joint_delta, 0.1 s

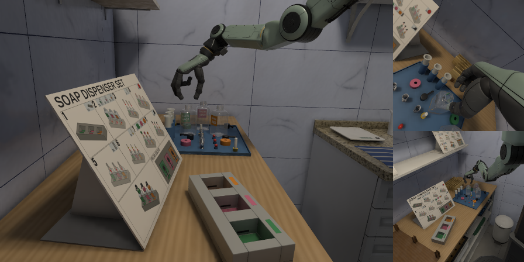R joints 29 44 47 34 -74 -66, 744 -240 164, 1 0 -100, 85 53 1, 41, tips 19 26 148, 31 86 150, 8 87 150, -14 48 80. Torso joints 769. Base. Camera 295 766 341, 36 -89 -28, -92 -39 4

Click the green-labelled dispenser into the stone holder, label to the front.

R502508470509507479501t500500500i500500500m500500500r500500500 B500500500
